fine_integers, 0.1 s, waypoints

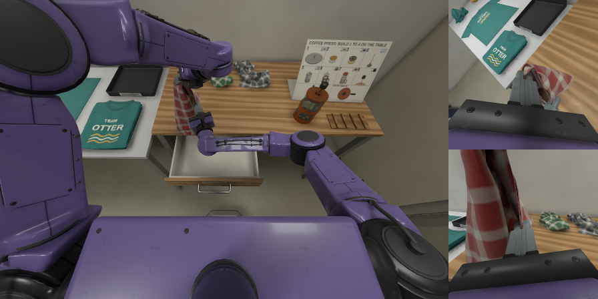R 600 119 1026, 96 27 4, 26 -95 17, 3. L 589 163 1160, 38 70 -60, 50 -70 -50, 3. Base. Head 0 62. Camera 115 0 1522, 47 0 -88, 0 -100 0
60049,11898,102625,-20791,-4633,-22102,273,58884,16300,116047,-22830,-4572,-7437,314,0,0,0,12,10828

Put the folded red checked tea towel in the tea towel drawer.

59969,11789,102618,-20789,-4633,-22106,25,58861,16294,116088,-22906,-4320,-7668,0,55,0,5,12,10780
